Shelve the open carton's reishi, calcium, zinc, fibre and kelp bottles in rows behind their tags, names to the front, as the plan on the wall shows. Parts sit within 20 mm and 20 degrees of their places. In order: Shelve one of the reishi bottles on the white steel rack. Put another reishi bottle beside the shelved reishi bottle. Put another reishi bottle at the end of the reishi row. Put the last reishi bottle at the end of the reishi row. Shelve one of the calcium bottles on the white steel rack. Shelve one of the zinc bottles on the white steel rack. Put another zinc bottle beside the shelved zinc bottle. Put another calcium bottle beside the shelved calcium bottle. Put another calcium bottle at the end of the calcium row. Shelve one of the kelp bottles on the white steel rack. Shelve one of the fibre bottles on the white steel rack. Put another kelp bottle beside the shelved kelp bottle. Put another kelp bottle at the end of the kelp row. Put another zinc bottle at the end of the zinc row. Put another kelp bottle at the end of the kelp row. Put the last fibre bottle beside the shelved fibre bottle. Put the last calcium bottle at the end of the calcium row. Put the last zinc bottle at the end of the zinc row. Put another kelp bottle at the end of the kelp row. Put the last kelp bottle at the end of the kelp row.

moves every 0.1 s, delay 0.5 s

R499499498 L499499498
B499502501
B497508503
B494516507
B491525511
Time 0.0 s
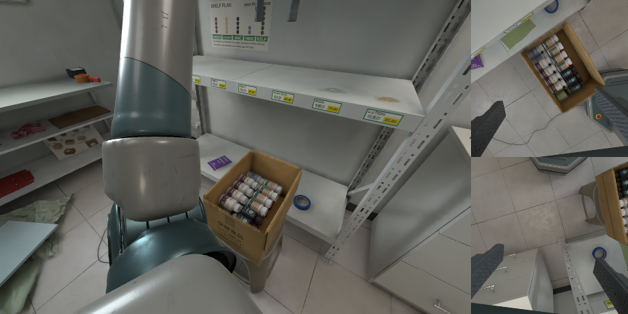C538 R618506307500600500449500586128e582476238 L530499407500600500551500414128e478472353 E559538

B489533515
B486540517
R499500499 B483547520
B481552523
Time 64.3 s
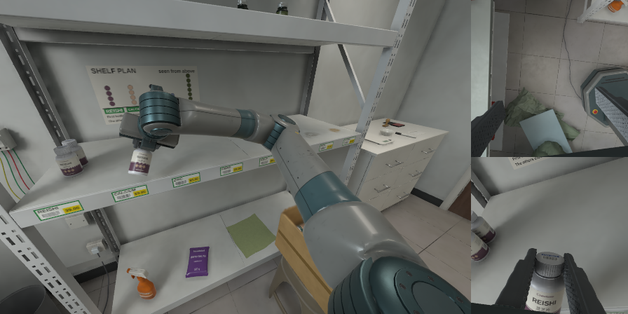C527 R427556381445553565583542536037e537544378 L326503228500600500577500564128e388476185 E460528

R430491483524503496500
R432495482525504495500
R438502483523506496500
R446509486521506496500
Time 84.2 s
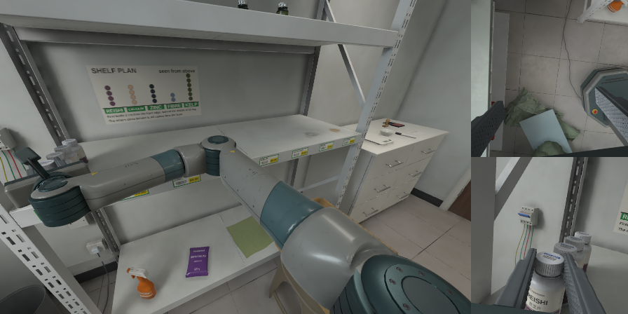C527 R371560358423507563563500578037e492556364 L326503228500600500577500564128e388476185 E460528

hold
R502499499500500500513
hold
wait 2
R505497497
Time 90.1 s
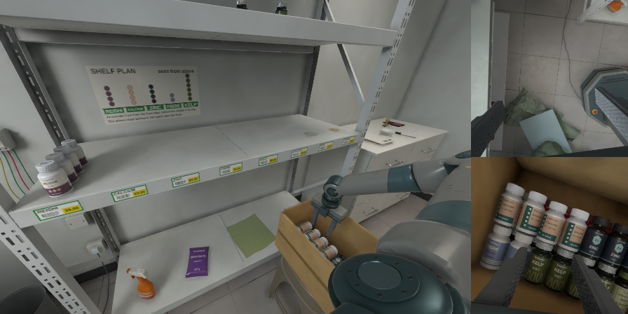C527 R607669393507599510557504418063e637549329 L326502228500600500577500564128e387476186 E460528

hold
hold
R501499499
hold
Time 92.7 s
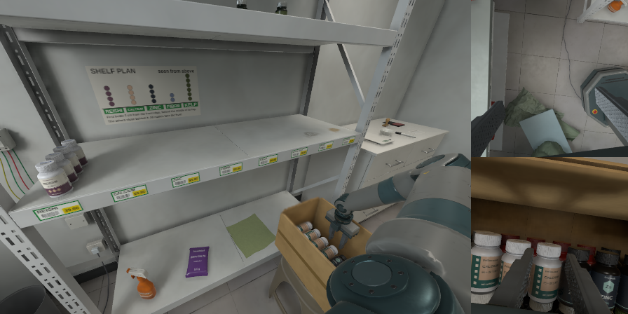C527 R628694393513599506542500409045e630559339 L326502228500600500577500564128e387476186 E460528

R502513500
R501511500
R501508500
hold
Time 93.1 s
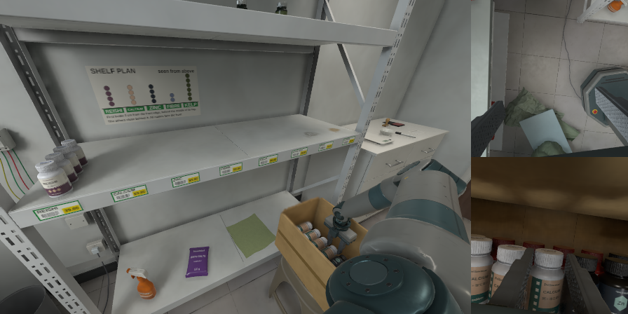C527 R629704393513599506542500409045e626565344 L326502228500600500577500564128e387476186 E460528

hold
hold
hold
R500499499500500500460
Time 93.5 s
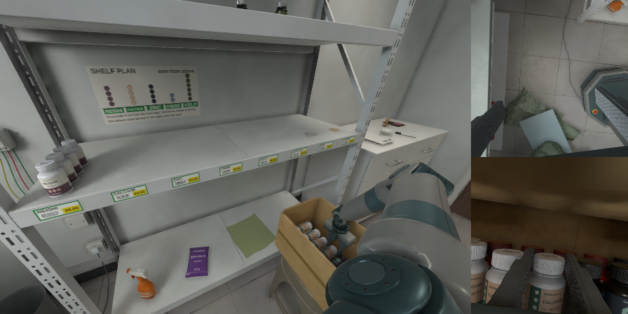C527 R629708394513599506542500409045e624569346 L326502228500600500577500564128e387476186 E460528

R500499499500500500460
R500499499500500500490
R500499499500500500490
R500498499500500500490
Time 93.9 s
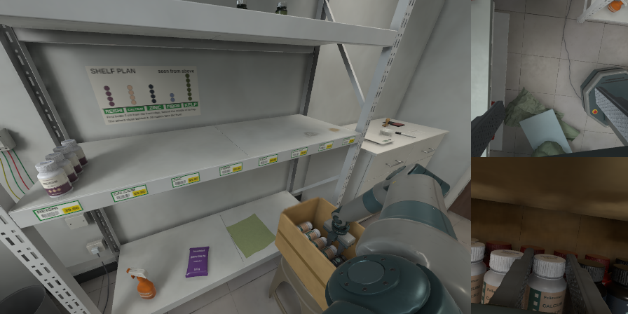C527 R629710394513599506542500409045e623570346 L326502228500600500577500564128e387476186 E460528

R500496499
R500491499
R500483500
R500476500
R500470499
R500468499
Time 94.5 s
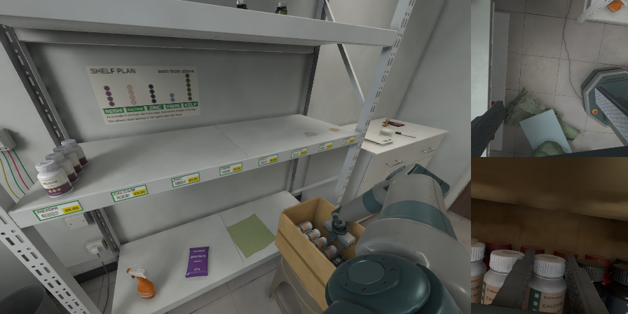C527 R629710394513599506542500409041e623570346 L326502228500600500577500564128e387476186 E460528

R499470499
R499476499
hold
R500492499
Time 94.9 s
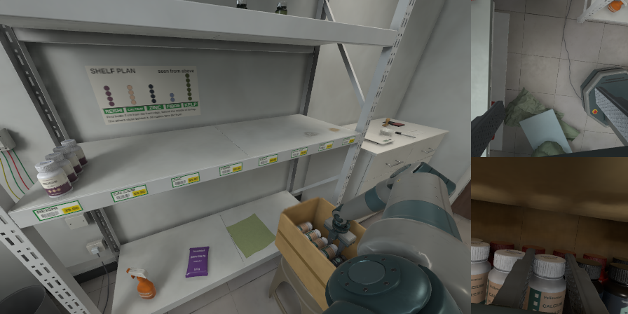C527 R630706394513599506542500409041e625567345 L326502228500600500577500564128e387476186 E460528

hold
hold
hold
R494490502501499501500
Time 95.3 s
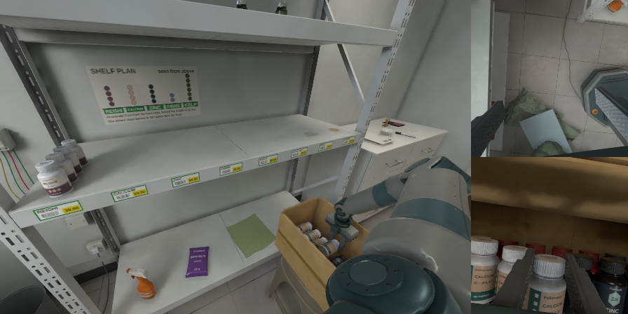C527 R630697394513599506542500409041e629561341 L326502228500600500577500564128e387476186 E460528

R487481505502497501500
R478468508503494501500e511487487
R471459510503492501500
R464450512504491502500
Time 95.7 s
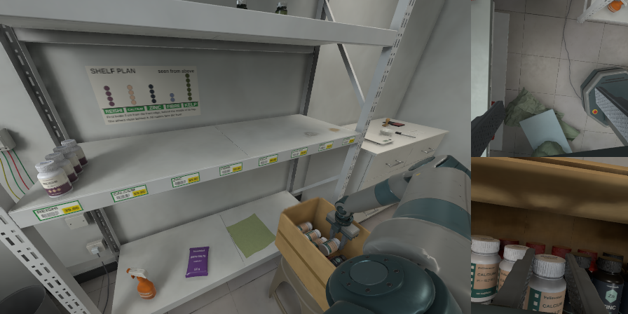C527 R630696394513599506542500409041e629560340 L326502228500600500577500564128e387476186 E460528

R460444513505490502500
R457440513506489502500
R455439513507489502500
R453439512507489501500e511489482
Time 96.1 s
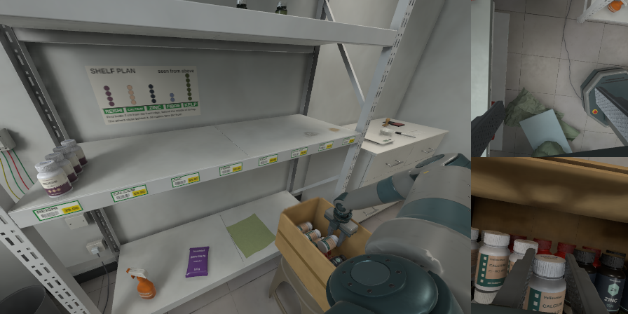C527 R625690396512599508546502411041e631558339 L326502228500600500577500564128e387476186 E460528

R453439511508489501500
R451440510508489501500
R450440508509489502500
R449441507509489502500
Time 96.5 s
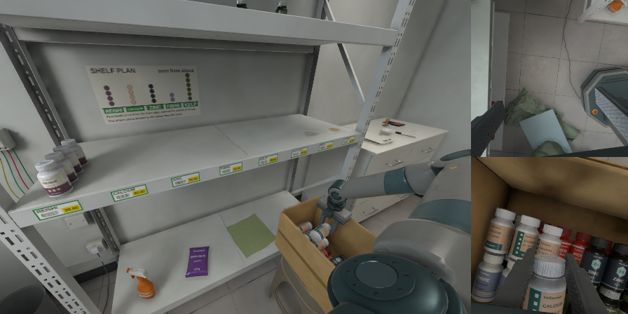C527 R613673400509598515555507417041e635552333 L326502228500600500577500564128e387476186 E460528

R448442505509489501500
R447442504510489501500
R446443503510488501500
R447442502511488502500e498506504
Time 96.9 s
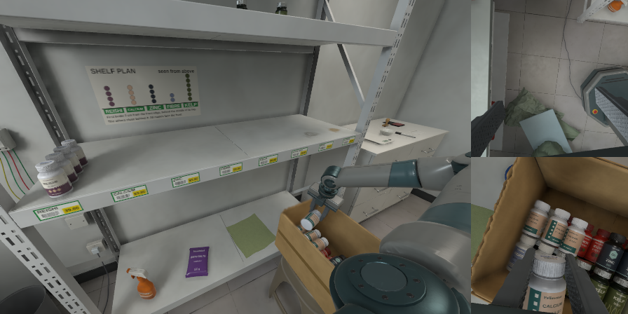C527 R598654404506597524565515425041e638549328 L326502228500600500577500564128e387476186 E460528

R447442501511488502500
R447442500511489502500
R447442499511489502500
R446442498512489502500
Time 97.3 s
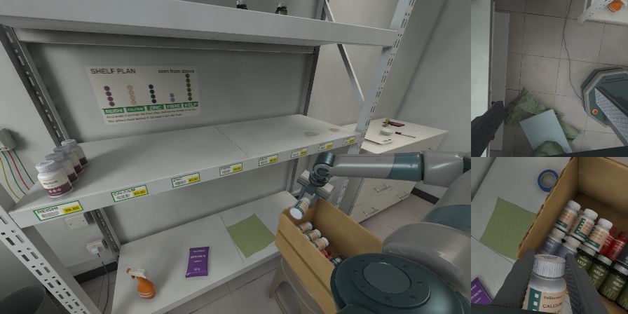C527 R582636406502594534573522435041e639547326 L326502228500600500577500564128e387476186 E460528

R446442498512489502500
R446442498513489502500
R446442498513489502500
R446442498513489502500
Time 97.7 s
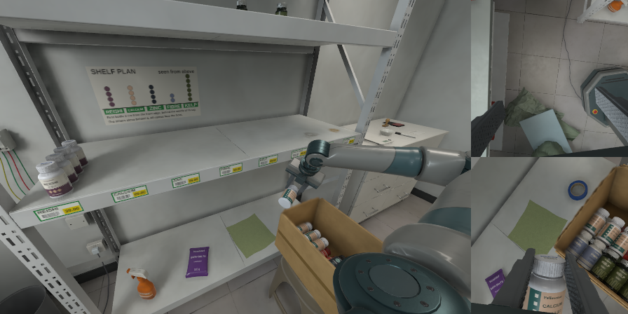C527 R565619407495589545580531448041e638549327 L326503228500600500577500564128e387476186 E460528

R445442499513488502500
R443443500513489502500
R442445502514489501500
R440447504515489501500
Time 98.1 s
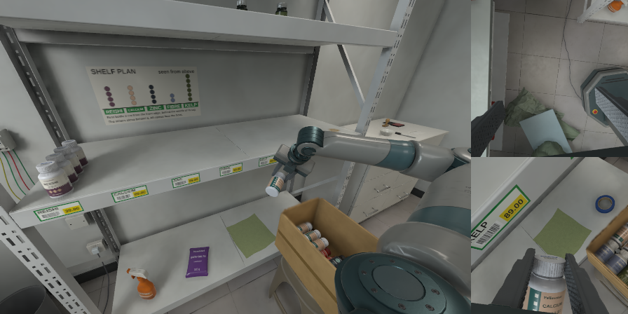C527 R548601406488582555585538463041e634551333 L326503228500600500577500564128e387476185 E460528

R438450505516490501500
R436453506516490501500
R434456507517491501500
R431461508517491501500e439505539
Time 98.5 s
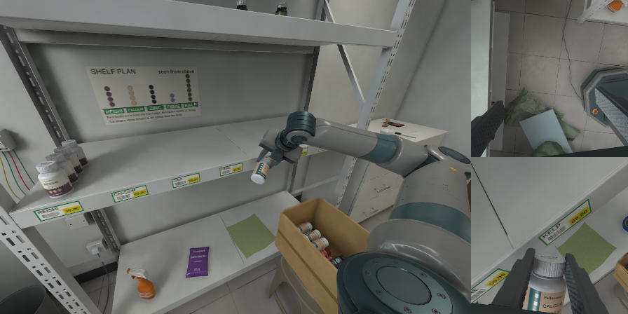C527 R530583406479574564588543479041e626555344 L326503228500600500577500564128e387476185 E460528

R429466510518491500500
R427472510518492499500
R426477511518493498500
R426481510518495498500
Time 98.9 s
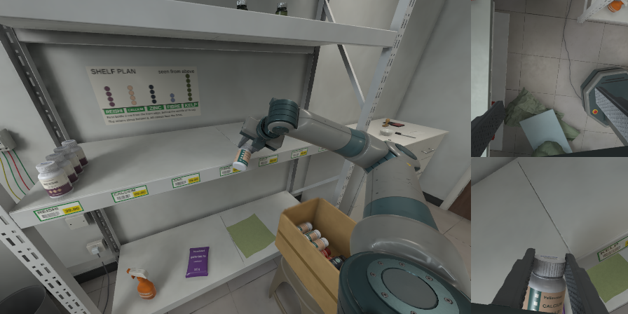C527 R511568408471562573589546496041e611559358 L326503228500600500577500564128e387476185 E460528

R426484509519496497500
R426487507519497496500
R426488505519498495500
R425489503518499495500
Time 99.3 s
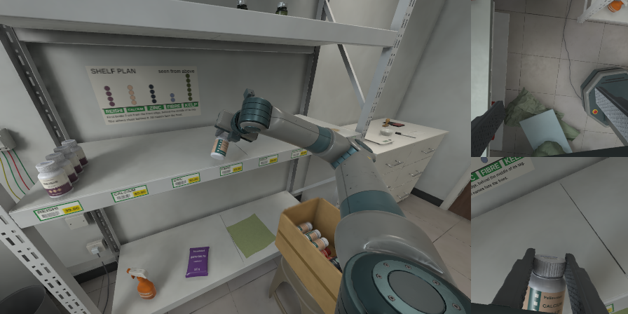C527 R489558412464548580589544513041e592560370 L326503228500600500577500564128e388476185 E460528

R425489501518500495500
R426489499518501494500
R426490497519501494500
R427492495519502494500
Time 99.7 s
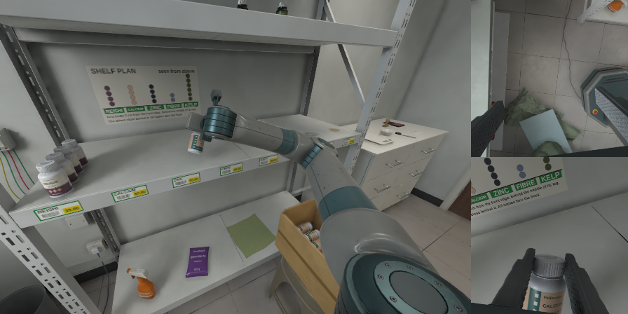C527 R465553415462533586590537525041e570562377 L326503228500600500577500564128e388476185 E460528

R427493494519503494500e424498488
R427495493519504493500e424495484
R428498493518505493500
R432506495517504493500
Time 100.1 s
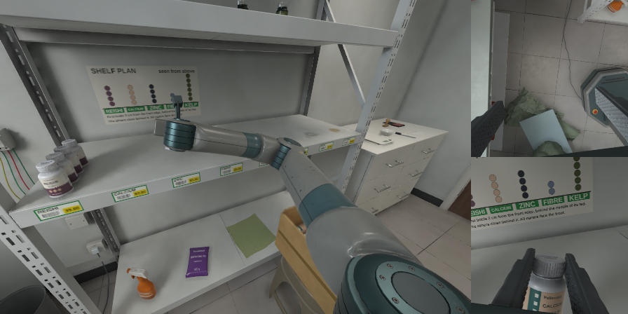C527 R442550416464519592592526531041e546563379 L326503228500600500577500564128e388476185 E460528

R438513499516504494500
R452521503512503495500
R465526507509502497500
R480526509
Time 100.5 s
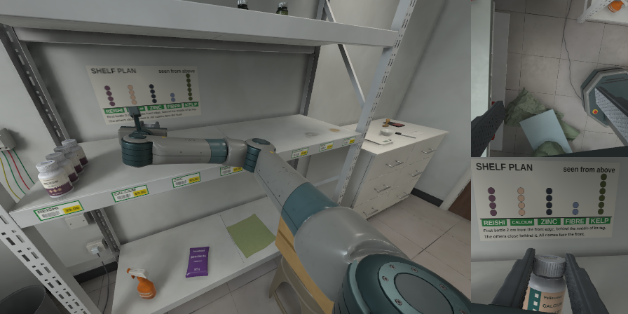C527 R418548415469502595594513531041e522562376 L326503228500600500577500564128e388475185 E460528

R491523509
R498514506
R500507503
hold
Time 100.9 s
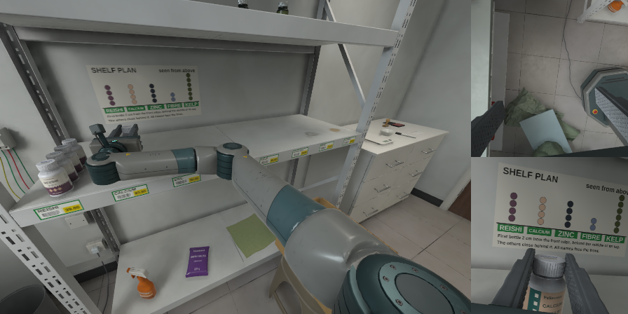C527 R399552414473488596596502527041e502563369 L326502228500600500577500564128e389476185 E460528

hold
hold
hold
hold
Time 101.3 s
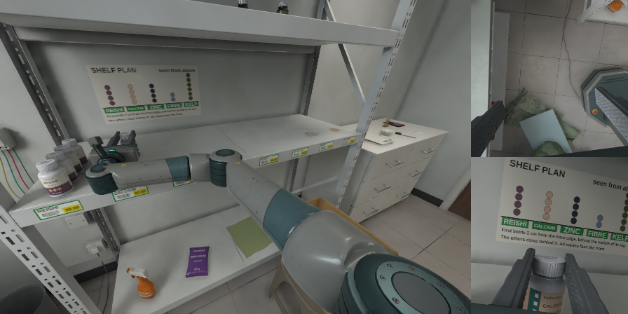C527 R395558417473486595596500527041e497567367 L326502228500600500577500564128e388475185 E460528

hold
R503499500
R504499500
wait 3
R502498500
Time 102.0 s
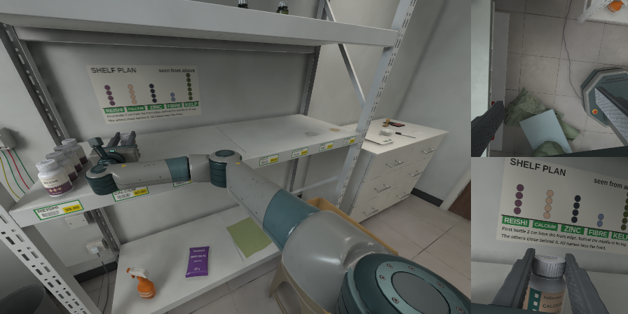C527 R395559417473486595596500527041e497568367 L326502228500600500577500564128e388476185 E460528

hold
hold
R502498500500500500514
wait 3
R503498496
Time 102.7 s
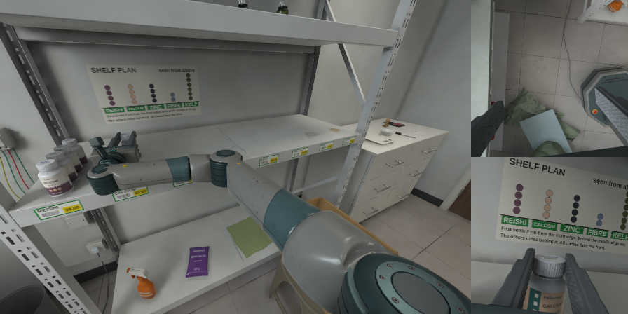C527 R395559417473486595596500527041e498568367 L326502228500600500577500564128e388476185 E460528

R505494487
R509489478
R514485473499499500500
R522485475497497501500
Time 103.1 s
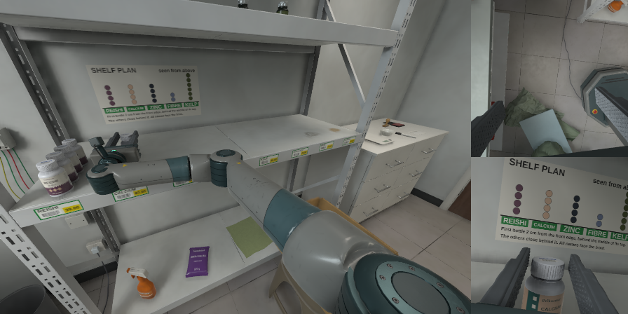C527 R395559417473486595596500527055e498568367 L326502228500600500577500564128e388476185 E460528

R534488483494495502500
R546492493490493503500
R559498503487493504500e562498523
R567502508485494504500e569498522
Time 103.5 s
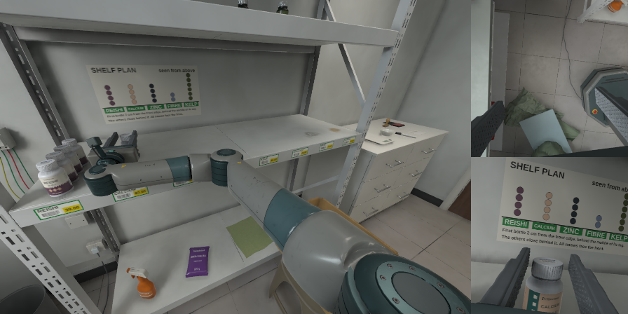C527 R397557413473486595596500527055e498567367 L326502228500600500577500564128e388476185 E460528

R572506511483495505500
R574509512482497505500
R575511511482499505500
R576512510482500504504
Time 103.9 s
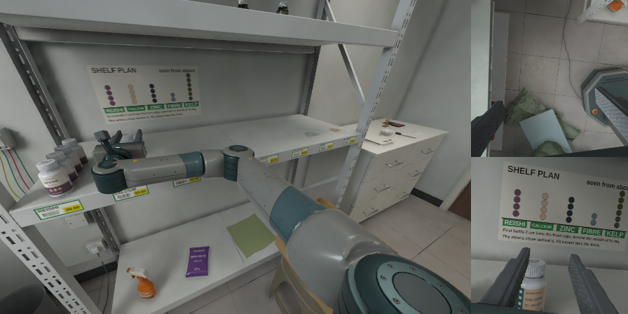C527 R407554408468492594594504533055e506566371 L326502228500600500577500564128e388476186 E460528

R577512508482501504500
R578512507482502504500
R578512504482503503500
R578512502482504503500
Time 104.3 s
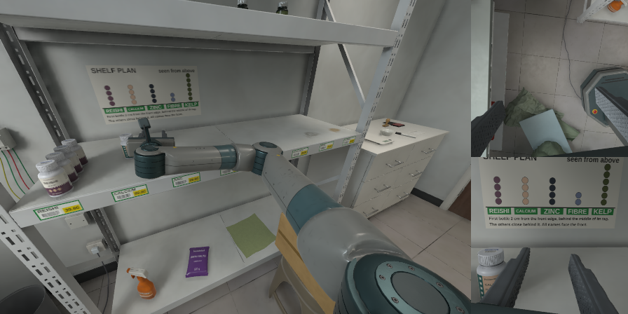C527 R428556411463507592592515536055e529566378 L326502228500600500577500564128e388476185 E460528

R577512500482505503500
R577513498482506503500
R577513496482507502500
R578513494482508502500
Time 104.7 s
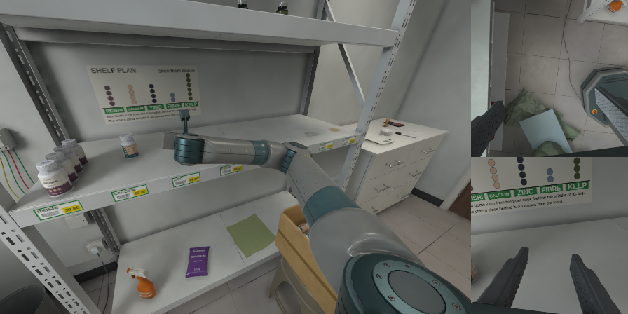C527 R452560414462523590591526532059e552567379 L326502228500600500577500564128e388476185 E460528

R578514492481509501500
R577515490481510501500
R576518489482510501500
R575521488482510501500
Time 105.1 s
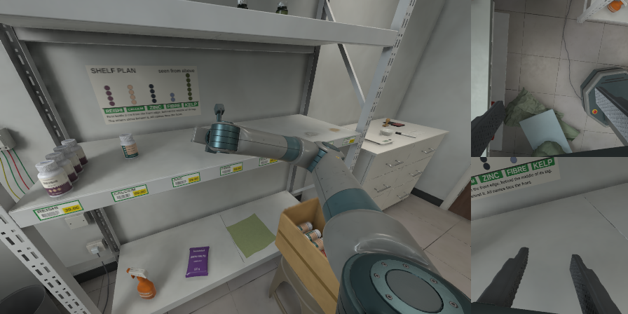C527 R476564414466539585592534521059e574565376 L326502228500600500577500564128e388476185 E460528

R574526487482511501500
R572529486483511501500
R570535486483511501500
R567540487484511500500
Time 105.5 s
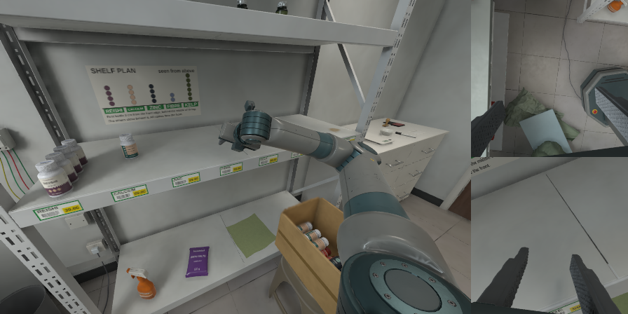C527 R500569412473555579592538506059e595562368 L326502228500600500577500564128e387476186 E460528

R564544488485512500500
R561548488486512500500
R560550489487512500500e533487458
R559552489487512500500e528488461
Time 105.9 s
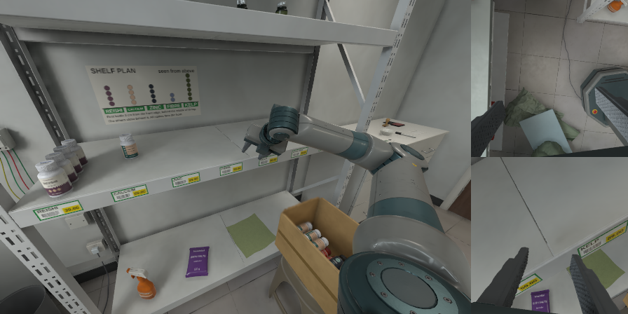C527 R523578408480568570591539488059e614558356 L326502228500600500577500564128e387476186 E460528

R557553489488512500500
R556553489488513500500
R556554488488513500500
R556553488488513500500
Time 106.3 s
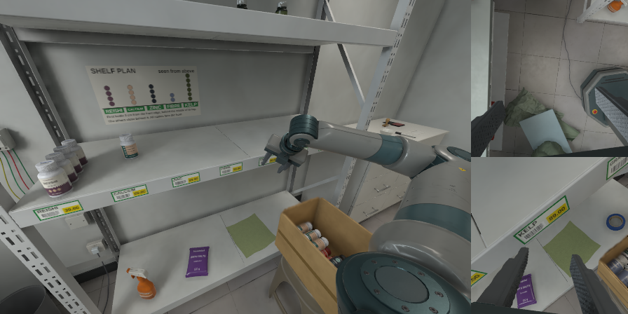C527 R542592405488579560589536470059e629554341 L326502228500600500577500564128e387476186 E460528

R556553487489512500500
R556552487489512500500e509494481
R556552486490512500500
R556552485490512500500
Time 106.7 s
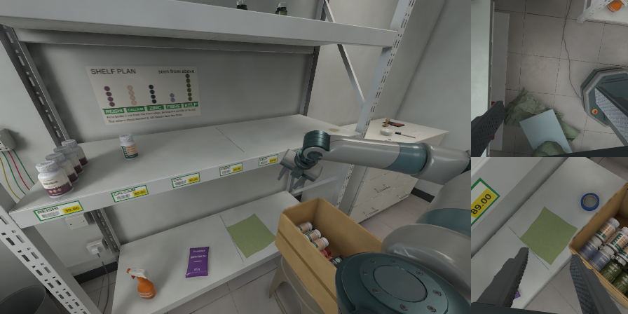C527 R560609402495586550583531454059e637550329 L326503228500600500577500564128e387476186 E460528

R556552484490512499500
R556552484490512499500
R555551483490513499500
R555550482491513500500e501501498
